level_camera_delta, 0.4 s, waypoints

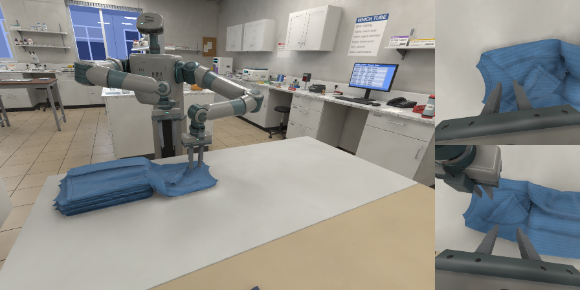R -221 393 944, 7 99 -15, -90 0 -43, 50. L -87 478 888, -5 99 9, -90 -1 -43, 32. Base. Camera 555, 1 38 92, 100 -4 0

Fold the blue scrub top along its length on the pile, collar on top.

R500500500 L525553515497500498500 B500500500
